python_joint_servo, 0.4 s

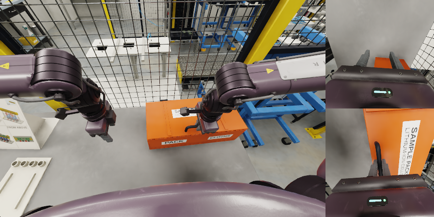R joints 129 49 -128 137 -67 3 82, 368 -187 164, 15 0 -99, 99 1 15, 12. L joints 128 47 -118 132 -74 19 82, 361 173 201, 0 0 -100, 100 2 0, 58. Torso joints 775. Base. Head -6 53. Camera 130 -7 628, 60 -6 -80, -10 -100 0
right.servo_j([2.246, 0.862, -2.228, 2.398, -1.163, 0.049, 1.423])
right.gripper.move(0.012)
left.servo_j([2.227, 0.828, -2.061, 2.305, -1.290, 0.328, 1.432])
left.gripper.move(0.058)
torso.move(0.775)
base.move(0.000, 0.000, 0.000)
head.move(-0.099, 0.919)

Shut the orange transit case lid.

right.servo_j([2.211, 0.870, -2.218, 2.392, -1.171, 0.034, 1.413])
right.gripper.move(0.008)
left.servo_j([2.227, 0.826, -2.060, 2.303, -1.289, 0.328, 1.432])
